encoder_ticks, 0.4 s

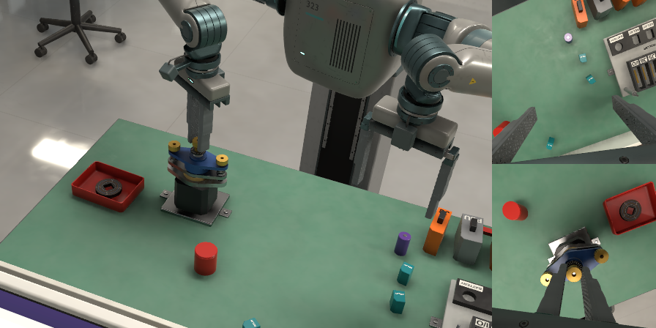R joints 121 19 -114 99 -62 74 89, 578 -51 175, 0 0 -100, -33 -94 0, 25. L joints 119 54 -98 96 108 -103 42, 582 371 265, 0 0 -100, 0 100 0, 128. Torso joints 613. Camera 1545 634 1051, -68 -40 -62, -56 83 8
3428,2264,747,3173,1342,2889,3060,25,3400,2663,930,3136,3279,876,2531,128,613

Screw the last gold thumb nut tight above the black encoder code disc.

3457,2251,703,3173,1373,2856,3322,0,3400,2663,930,3137,3279,876,2532,128,614
